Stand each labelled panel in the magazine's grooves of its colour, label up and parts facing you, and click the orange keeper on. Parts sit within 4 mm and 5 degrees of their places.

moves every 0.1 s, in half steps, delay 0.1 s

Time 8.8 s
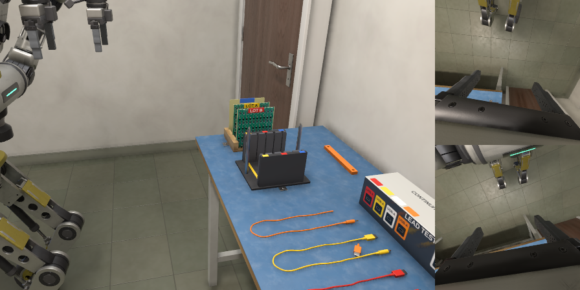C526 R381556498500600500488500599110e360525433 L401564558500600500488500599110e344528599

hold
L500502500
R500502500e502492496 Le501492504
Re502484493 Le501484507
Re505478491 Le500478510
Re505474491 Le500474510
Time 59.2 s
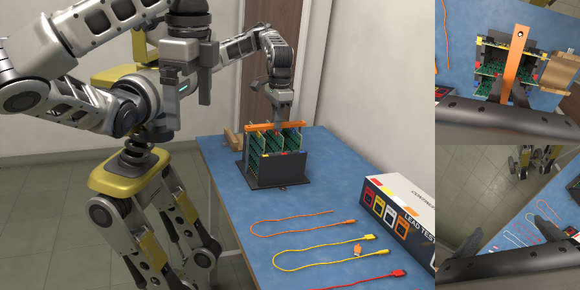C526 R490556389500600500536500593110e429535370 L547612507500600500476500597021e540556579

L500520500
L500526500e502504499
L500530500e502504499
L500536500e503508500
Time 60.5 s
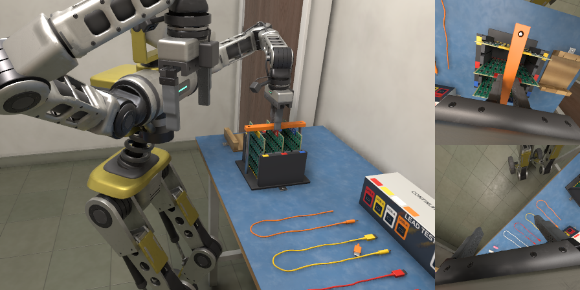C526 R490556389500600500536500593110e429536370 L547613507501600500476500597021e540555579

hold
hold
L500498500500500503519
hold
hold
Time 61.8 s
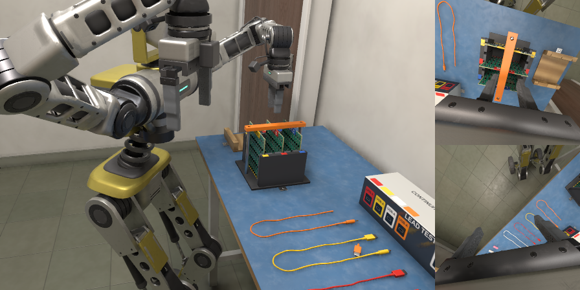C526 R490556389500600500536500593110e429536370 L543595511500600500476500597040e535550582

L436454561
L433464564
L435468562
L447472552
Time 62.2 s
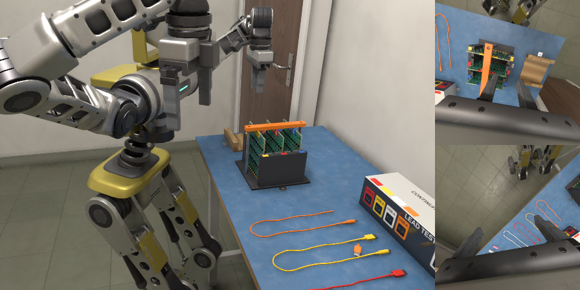C526 R490556389500600500536500593110e429536370 L529586524500600499476501597040e525553593

L462482536
L478490520
hold
hold
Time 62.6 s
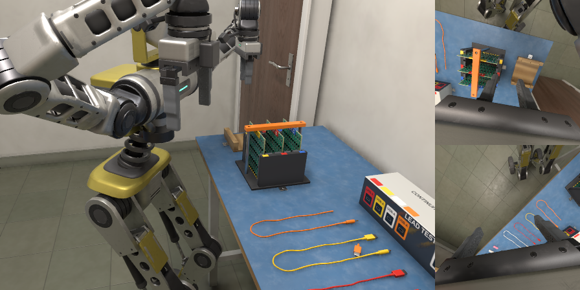C526 R490556389500600500536500593110e429536370 L523583530500600499476501597040e522556596

hold
hold
hold
hold
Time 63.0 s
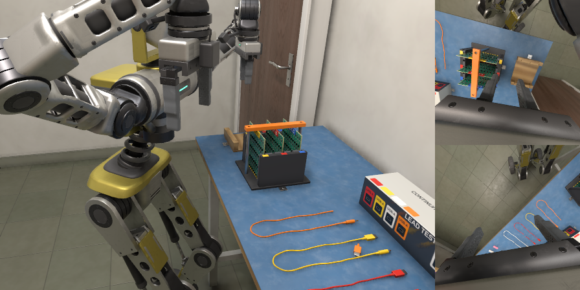C526 R490556389500600500536500593110e429536370 L523583530500600500476500597040e522556596

hold
hold
hold
hold
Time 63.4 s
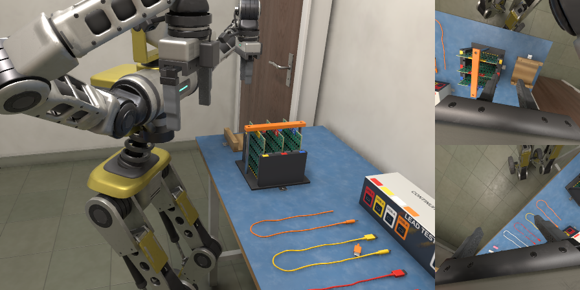C526 R490556389500600500536500593110e429535370 L523583530500600500476500597040e522556596

done
